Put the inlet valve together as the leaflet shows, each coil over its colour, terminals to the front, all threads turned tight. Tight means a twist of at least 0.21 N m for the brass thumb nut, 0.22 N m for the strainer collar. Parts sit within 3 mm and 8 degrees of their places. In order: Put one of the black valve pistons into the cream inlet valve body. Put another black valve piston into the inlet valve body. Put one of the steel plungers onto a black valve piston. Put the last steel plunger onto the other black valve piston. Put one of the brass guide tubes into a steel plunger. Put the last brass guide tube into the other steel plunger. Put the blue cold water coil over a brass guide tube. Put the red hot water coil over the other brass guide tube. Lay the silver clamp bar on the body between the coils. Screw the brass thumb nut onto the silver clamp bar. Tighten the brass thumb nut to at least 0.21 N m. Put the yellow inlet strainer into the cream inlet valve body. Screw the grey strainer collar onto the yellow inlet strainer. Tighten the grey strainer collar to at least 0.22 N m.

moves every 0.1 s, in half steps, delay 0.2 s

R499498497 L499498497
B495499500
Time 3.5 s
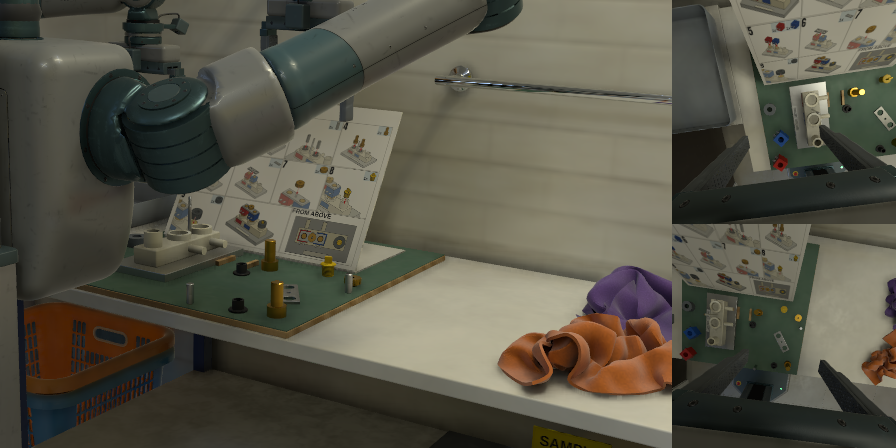C513 R491550646500600500586500449128e545498582 L418572698500600500586500450128e334515703

B482497500
B467495500
B459495500
B462495500
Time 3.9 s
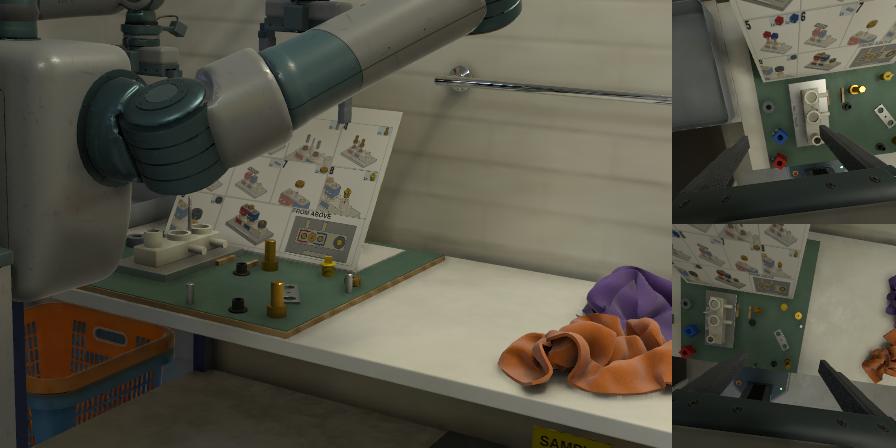C513 R487550637500600499586500449128e542498575 L415572690500600499586500450128e331515696

B475496500
hold
hold
hold
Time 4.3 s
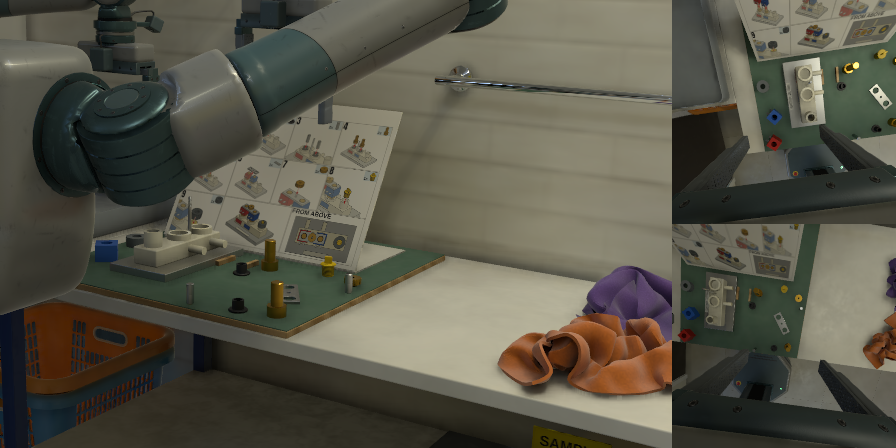C513 R483549627500600500586500449128e538498565 L411571680500600500586500450128e327516686

hold
hold
hold
hold
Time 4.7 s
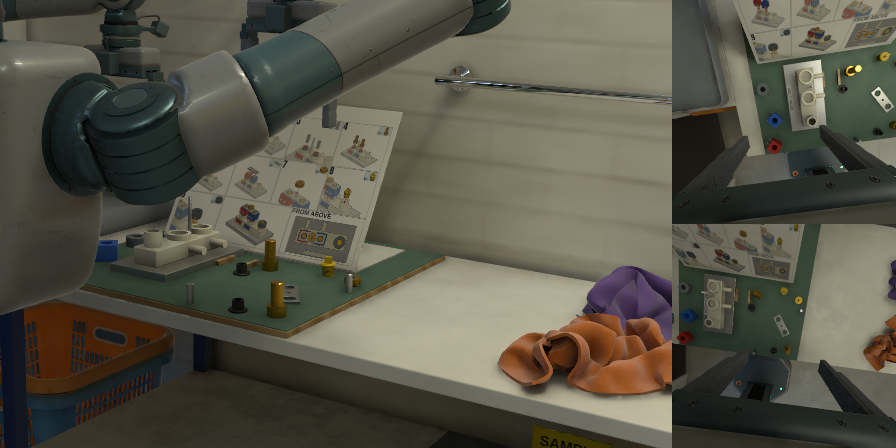C513 R484549629500600500586500449128e538498566 L411572681500600500586500450128e327515686

hold
hold
hold
hold
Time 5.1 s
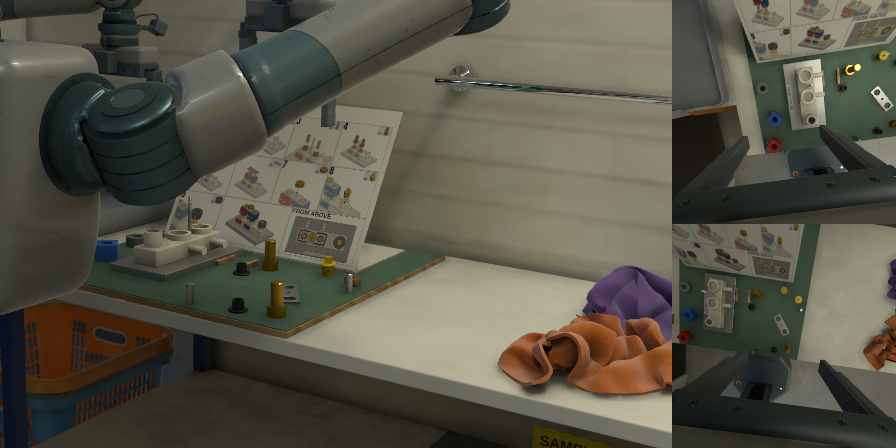C513 R484550629500600500586500449128e538498565 L411572681500600500586500450128e328515686

R506502490 L510504487500500500460
R515506481 L521514475500500500460
R531512465 L542528453500500500460
R546516450 L559538432500500500460
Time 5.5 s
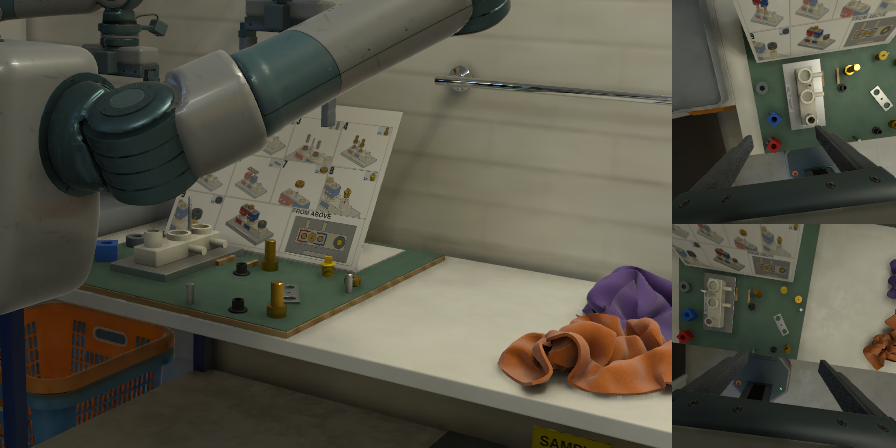C513 R485550627500600500586500449128e539498564 L413574679500600500586500450086e329516686

R562524434 L577550412500500500467e593506511
R573528422 L588556400
R582534411e548544394 L594562394
R588536405e545550383 L595564392
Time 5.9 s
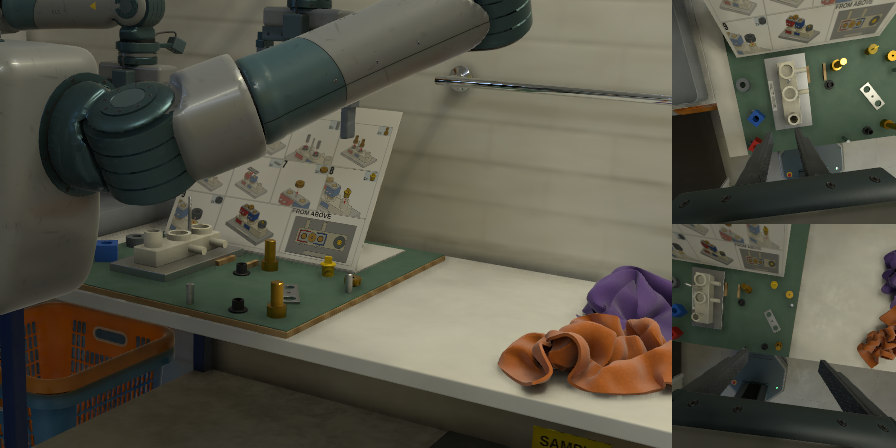C513 R495554618500600500586500449128e546504552 L425581667500600500586500450040e343516688

R591538399e539554373 L595564392
R594538397e532560369 L593564391
R594538397e523562369 L593564391
R593536399e515564371 L592566393
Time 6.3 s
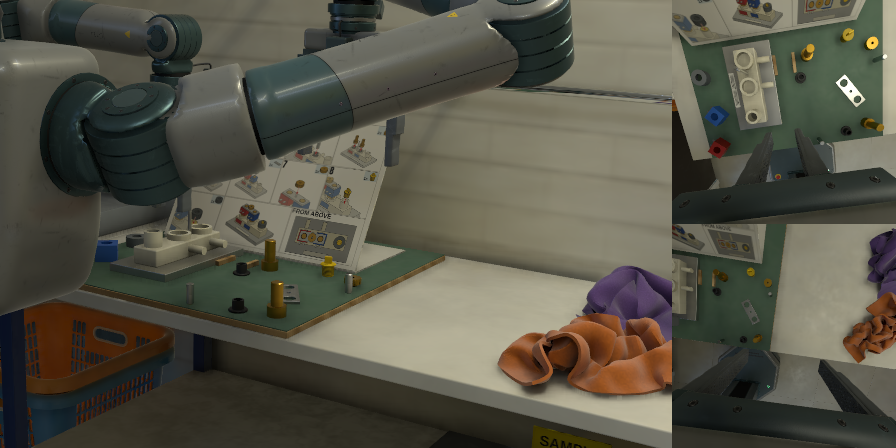C513 R511561601500600501586501449128e553513530 L442593648499600500586501450040e367520687

R586536404e506562382 L593566396
R579532411e499554392 L588564400
R568528423 L578558410
R557522435 L562550427
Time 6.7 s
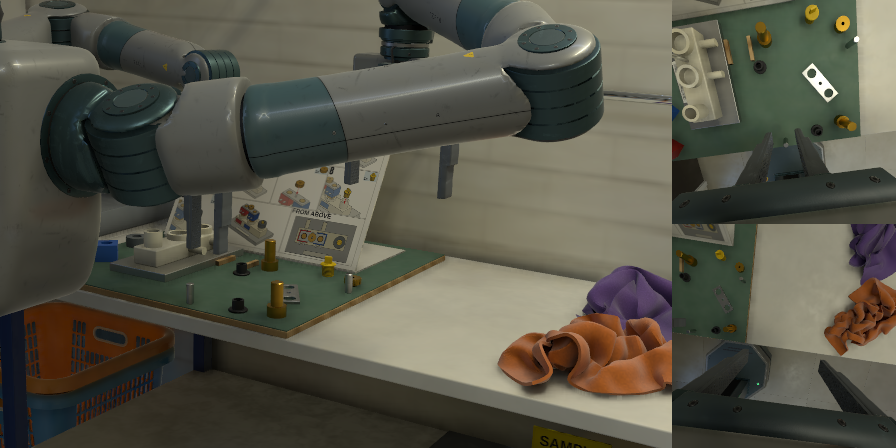C513 R526568584499600500586501449128e555524508 L458604630499600500586501450040e391525680

R542514453 L544538449
R527510467 L527526469501500498500
R514504483 L511514485
L503504495
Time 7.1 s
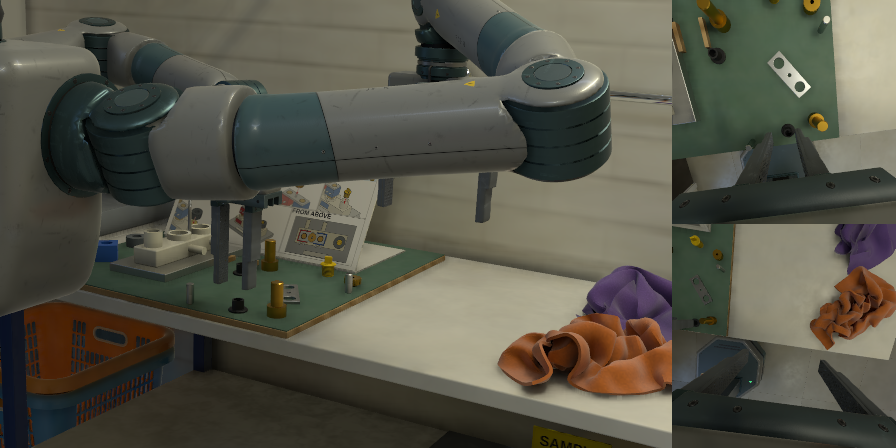C513 R535571575499600500586501449128e553530496 L467612619499600500586501450040e404531674

R499498497
hold
hold
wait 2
R496496500 L496496500
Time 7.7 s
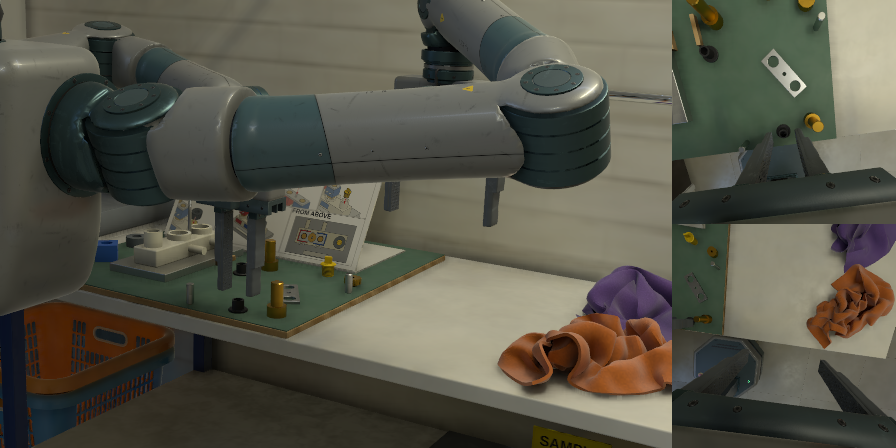C513 R536572574500600500586500449128e553530495 L468613619500600500586500450040e405531673

hold
hold
R496496500
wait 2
L497510498
L497520501
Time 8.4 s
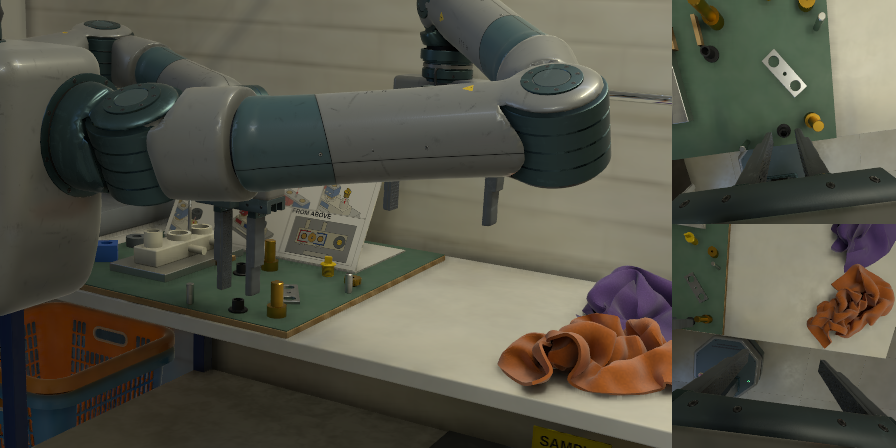C513 R536571574500600500586500449128e553530495 L468612619500600500586500450040e405531674

L497526501
L497522501
L498514499
hold
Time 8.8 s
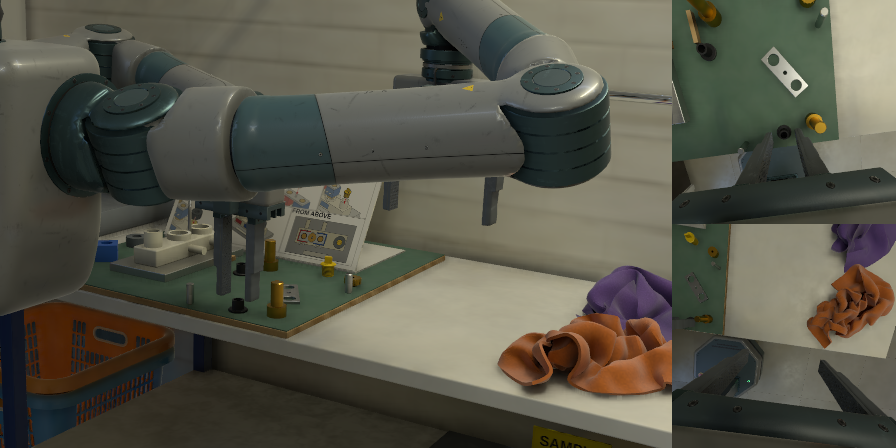C513 R536571574500600500586500449128e553530495 L468616619500600500586500450040e405533674

L498502499
hold
hold
L497498501501500498460
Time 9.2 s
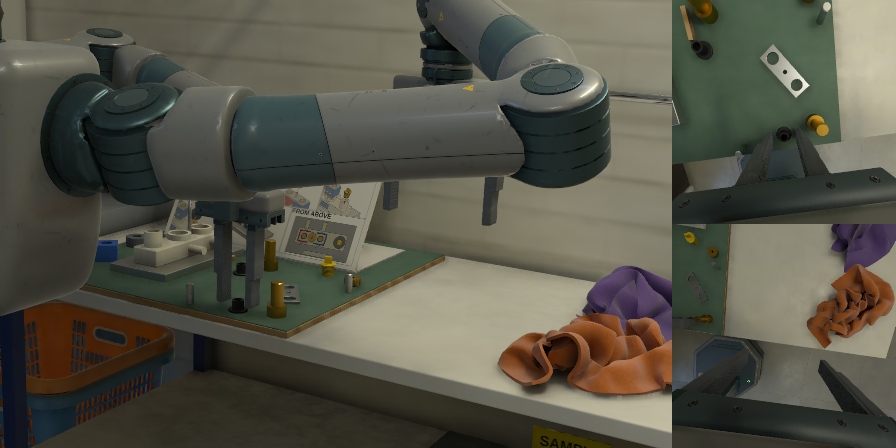C513 R536571574500600500586500449128e553530495 L468617619500600500586500450040e405534674

hold
hold
hold
hold
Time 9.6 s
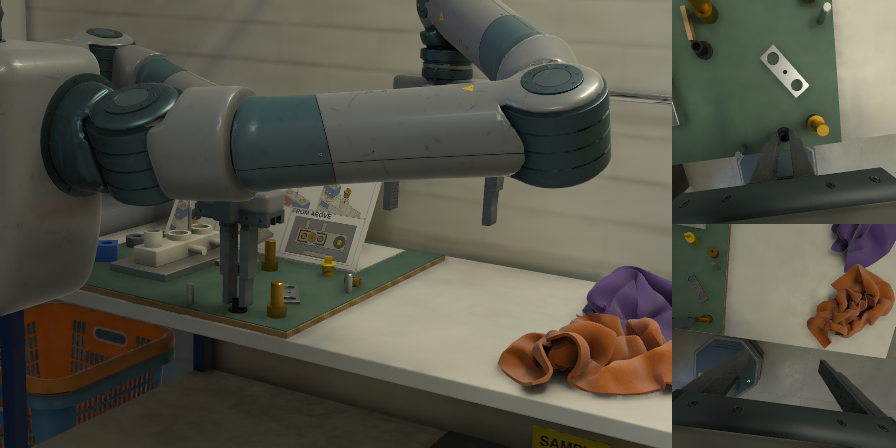C513 R536571574500600500586500449128e553530495 L468617619500600501586500450017e405534674

hold
L497484501
L494468506
L481452530
L467446559
L449444595
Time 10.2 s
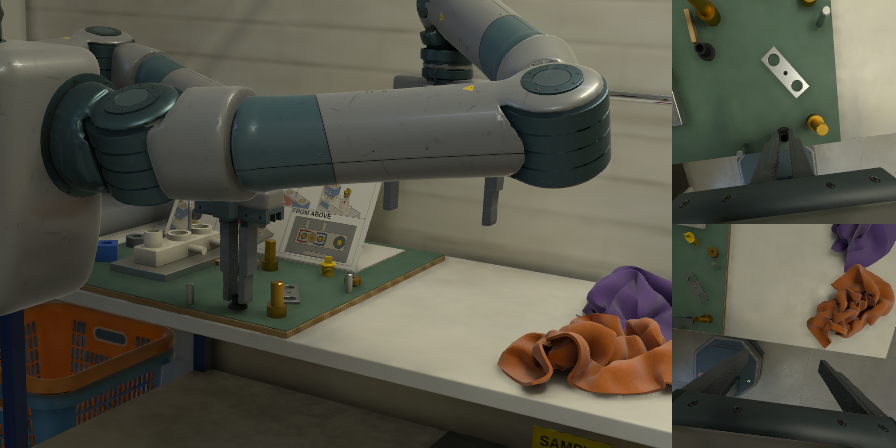C513 R536571574500600500586500449128e553530495 L467614620500600501586500450017e403532675

L439446617
L431454631e380476547
L429458635e382480539
L428466636e383486533
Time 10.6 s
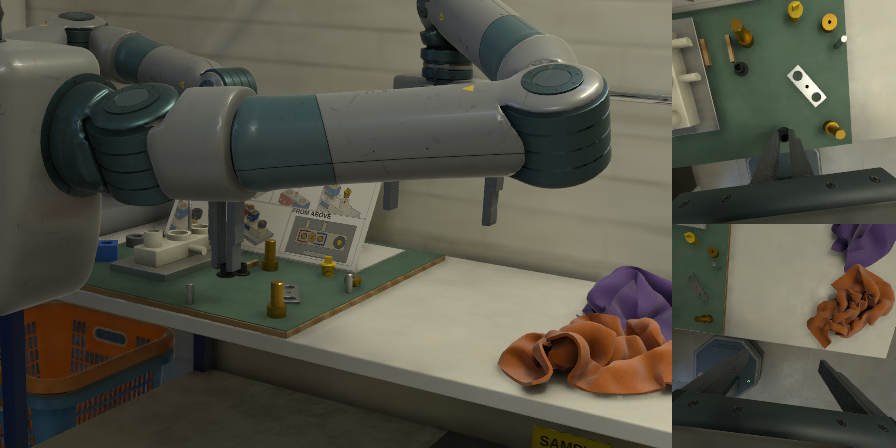C513 R536571574500600500586500449128e553530495 L459605636501600500586499450017e385527683

L428470636e386496528
L428478636e394502521
L429486635e402506516
L437498621e421510511
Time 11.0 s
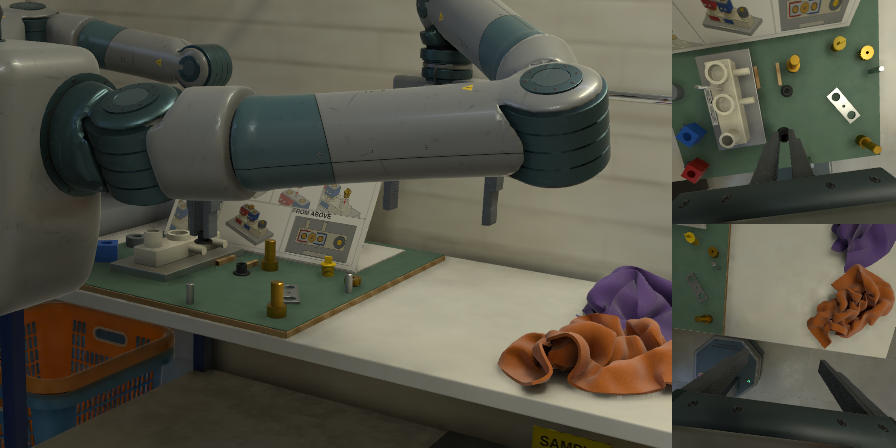C513 R536571574500600500586500449128e553530495 L447600660501600500586499450017e364525689

L447508599
L464518565
L480520537
L490516513
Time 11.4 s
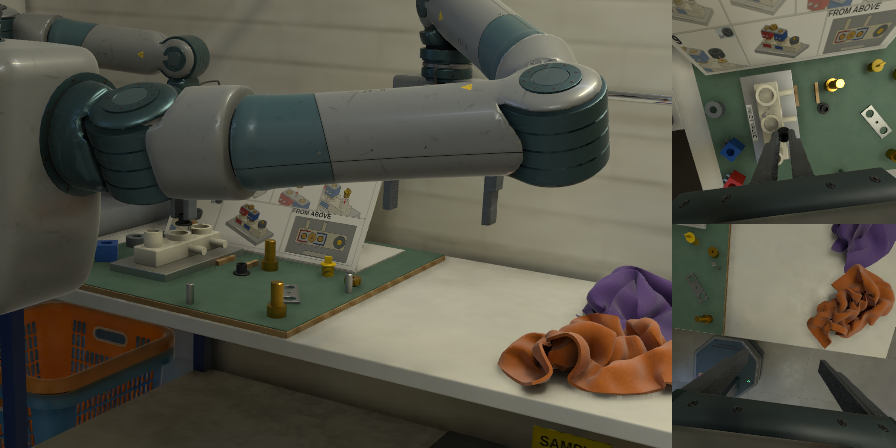C513 R536571574500600500586500449128e553530495 L437600680500600500586500450017e352527690

L495508504
hold
hold
L498498499
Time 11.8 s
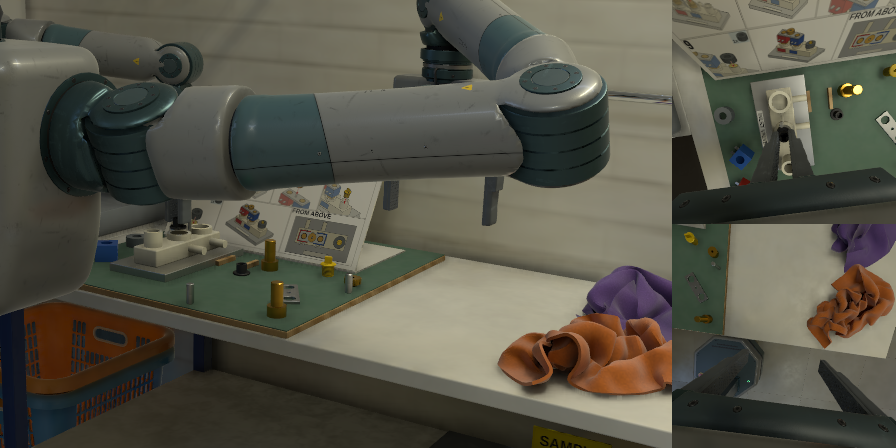C513 R536571574500600500586500449128e553530495 L435602683500600501586500450017e351529690

hold
L498500499
L498504499
L498508499
L498510499
L498512499
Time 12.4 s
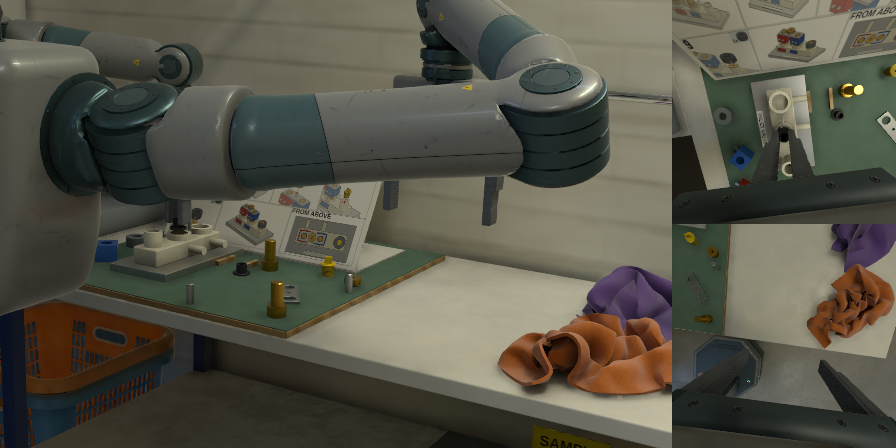C513 R536571574500600500586500449128e553530495 L435603683500600501586500450017e351529690

L498512499
L498512499
L498512499
hold
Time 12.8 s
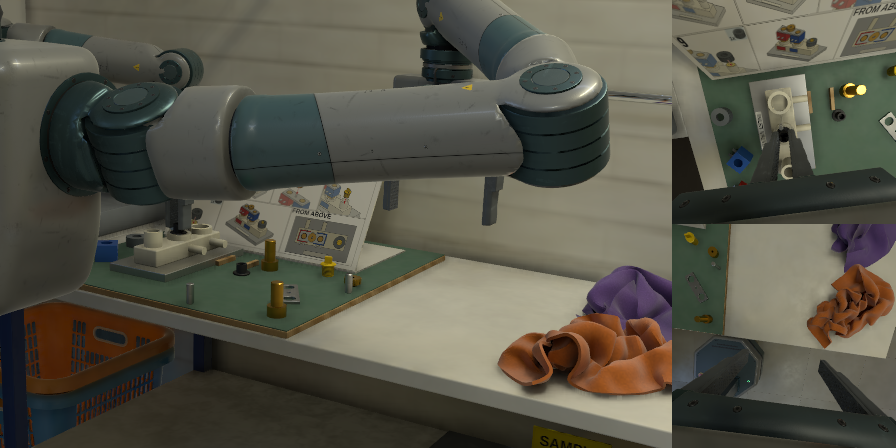C513 R536571574500600500586500449128e553530495 L436606683500600501586500450017e351530691

hold
hold
L496500500500500500513
hold
L497498501
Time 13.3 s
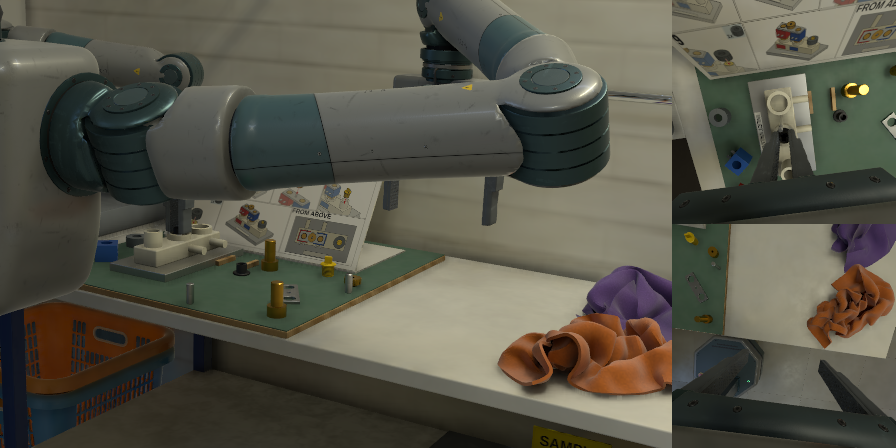C513 R536571574500600500586500449128e553530495 L436606683500600501586500450022e351531691

hold
hold
hold
L500484496500498500500
L509470491500496500511
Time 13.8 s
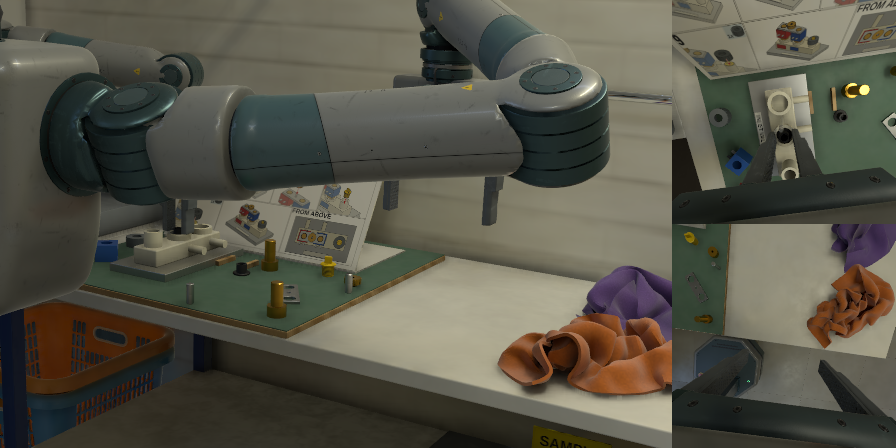C513 R536571574500600500586500449128e553530495 L436606683500600501586500450030e351531691

L539464479500492500500
L574472461498486499500
L608496446500480500500e614490484
L621520439500476500500
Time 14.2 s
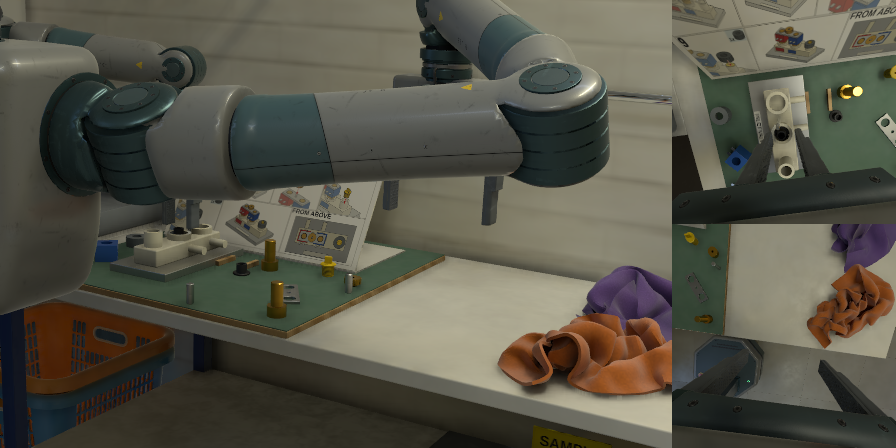C513 R536571574500600500586500449128e553530495 L439602681500600500588500452041e357529690

L609542444500474500500
L584552456500474500500
L551550474501478498500
L526538487499484497500
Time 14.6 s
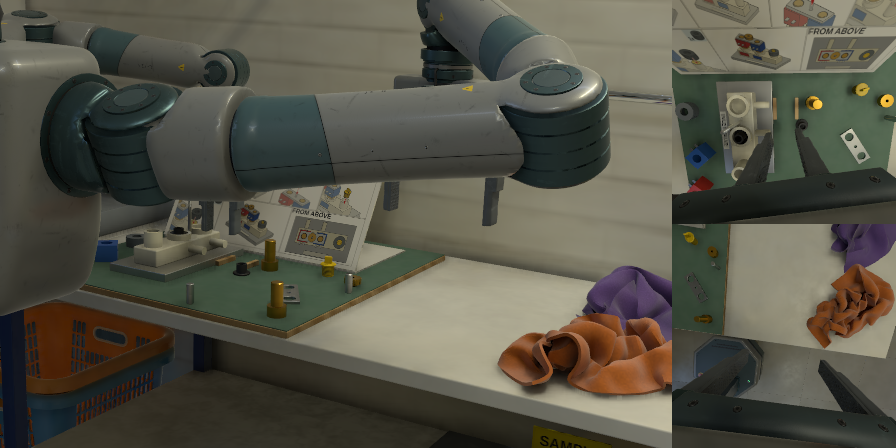C513 R536571574500600500586500449128e553530495 L459606672499600500594501465041e378530686

L507522495
hold
L498502499501500498500
hold
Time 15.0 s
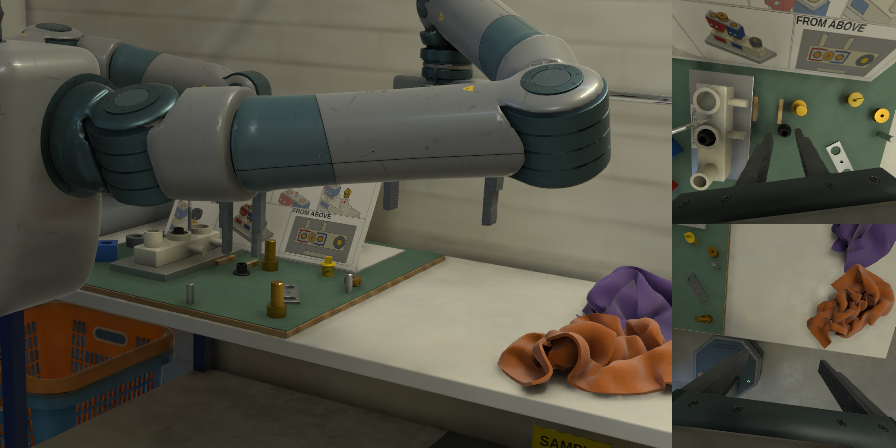C513 R536571574500600500586500449128e553530495 L464612669500600499597500474041e381534685

hold
L498508499
L497520498
L497526498
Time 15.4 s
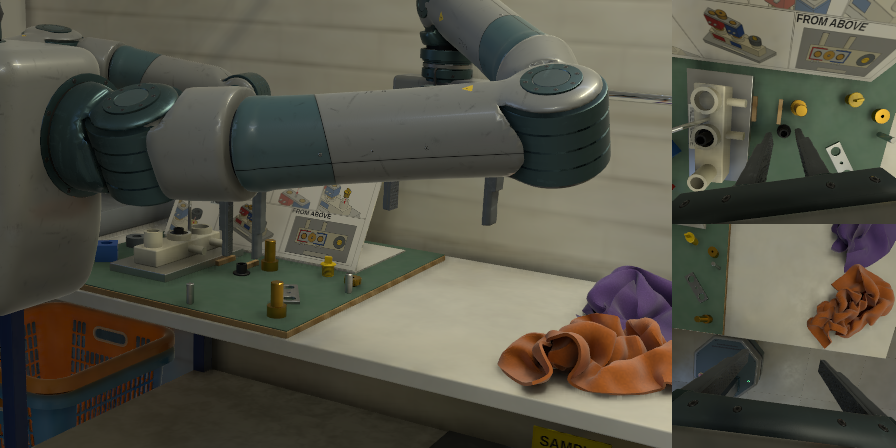C513 R536571574500600500586500449128e553530495 L464613669500600500597500474041e381534685

L498522499
L498512499
hold
hold
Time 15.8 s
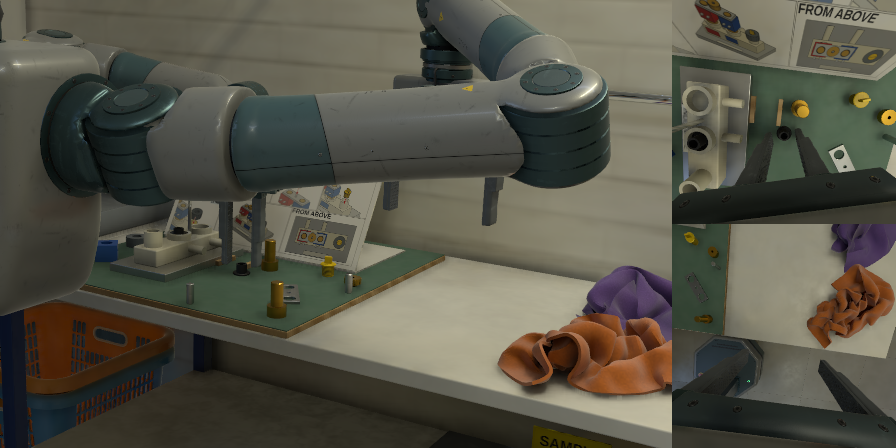C513 R536571574500600500586500449128e553530495 L464617669500600500597500474041e382536685

hold
L498498499500500500460
hold
hold
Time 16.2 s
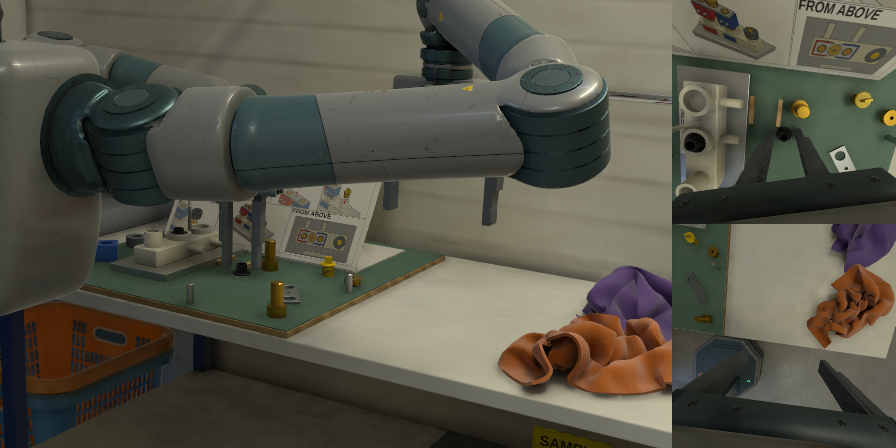C513 R536571574500600500586500449128e553530495 L464617669500600500597500474039e382537685

hold
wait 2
L497486501
L497470501
L494442503500502500500
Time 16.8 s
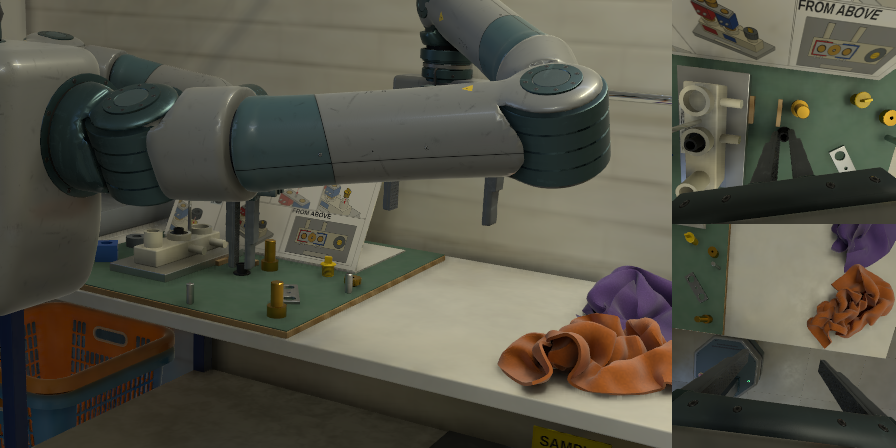C513 R536571574500600500586500449128e553530495 L464617669500600500596500474017e382536685

L487418511500504500500
L472402534500508500500
L453398556500512500500
L435406578500514500500e432452510
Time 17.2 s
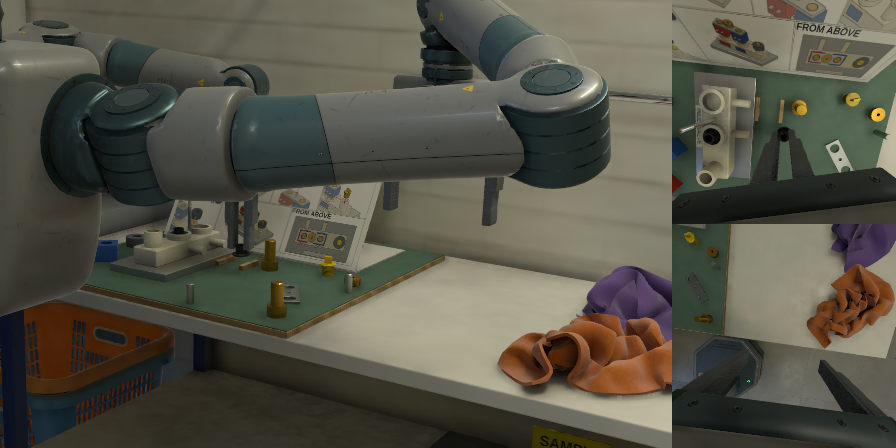C513 R536571574500600500586500449128e553530495 L463605671500600500596500472017e379530686

L428416588500516500500e428458510
L427436590500516500500
L432458585500516500500
L443498569500516500500
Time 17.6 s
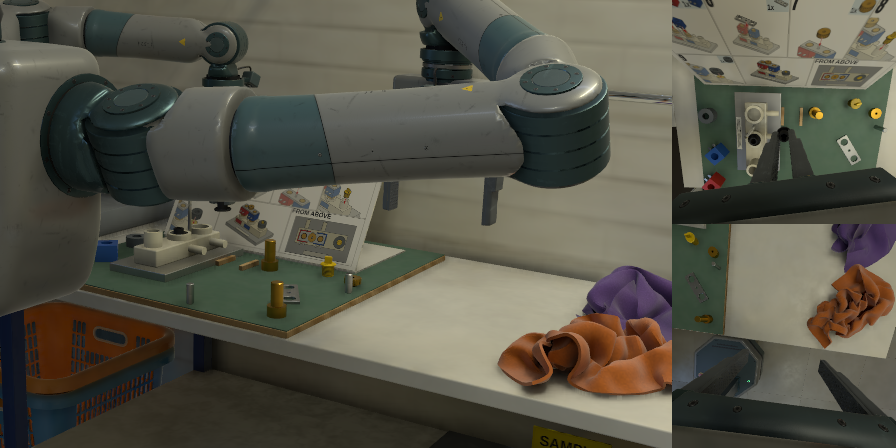C513 R536571574500600500586500449128e553530495 L450589687501600500592499462017e366522688

L458534550502516501500
L474562529502514501500
L488570514502514501500
L494560503
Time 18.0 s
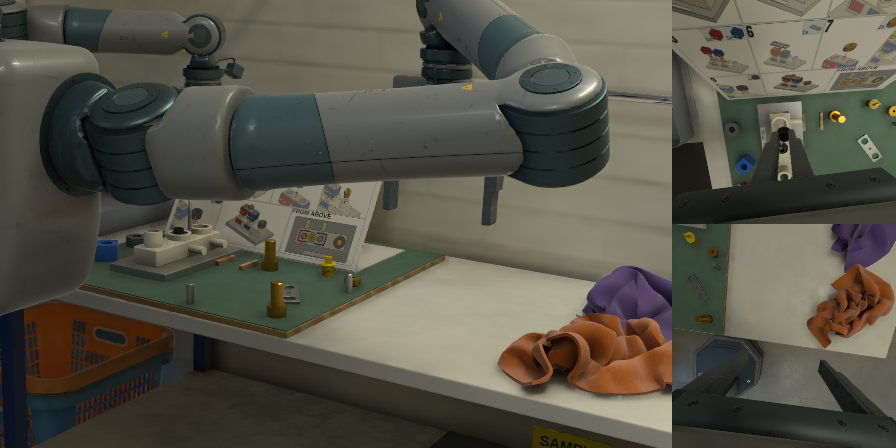C513 R536571574500600500586500449128e553530495 L444595696500600500588500453017e359526689

L496540500500506500500
L497520498
hold
hold
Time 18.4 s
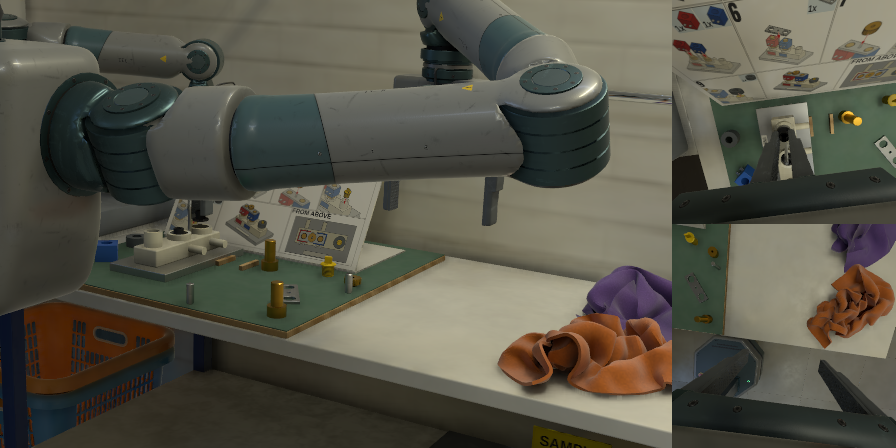C513 R536571574500600500586500449128e553530495 L443602696500600500587500450017e358530690

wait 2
L497500501
L497504501
L498508499
L498510499
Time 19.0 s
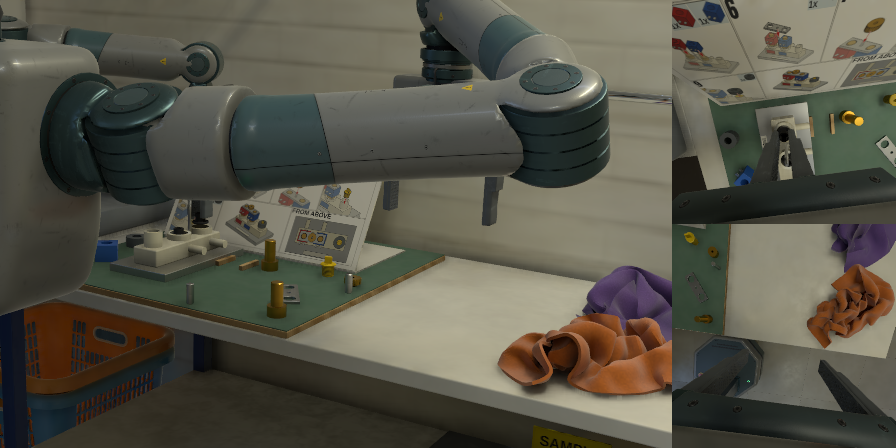C513 R536571574500600500586500449128e553530495 L443603696500600500587500450017e358531690

L498512499
L498512499
L498512499
L498510499
